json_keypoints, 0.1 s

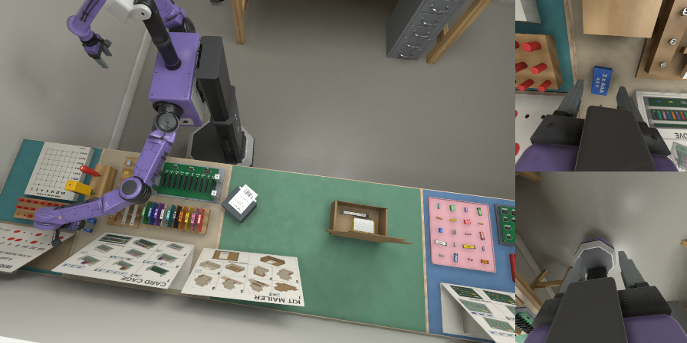R 470 -149 152, 0 0 -100, -1 -100 0, 62. L 445 650 52, 0 0 -100, -98 21 0, 63. Base. Camera -358 720 1243, 3 -29 -96, -100 -6 -2
{"right": {"points": [470.4, -148.5, 272.1, 470.5, -107.8, 151.9, 470.1, -190.1, 152.2]}, "left": {"points": [445.5, 650.3, 172.3, 404.9, 658.9, 52.3, 486.0, 641.9, 52.2]}, "base": [0.0, 0.0, 0.000]}

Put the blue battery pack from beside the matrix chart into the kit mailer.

{"right": {"points": [470.5, -148.5, 272.1, 470.6, -107.8, 152.0, 470.2, -190.1, 152.2]}, "left": {"points": [445.6, 651.5, 143.3, 405.1, 659.5, 23.3, 486.5, 643.7, 23.4]}}
